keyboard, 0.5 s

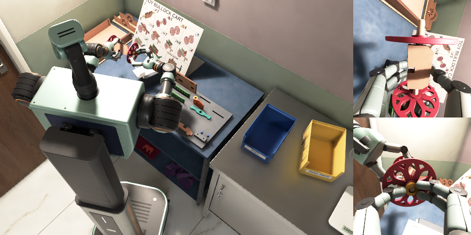R -221 1142 1175, -80 4 60, 59 -11 80, 18, tips 0 -20 129, 12 16 131, -12 16 131. L -304 1145 1200, 35 65 68, 30 -76 58, 42, tips 0 44 146, 12 -15 146, -12 -15 146. Base. Camera 1367, 0 83 56, 100 0 0

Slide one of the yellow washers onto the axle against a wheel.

R> a2 f3 w8 x14 L> d1 f3 w6 x15
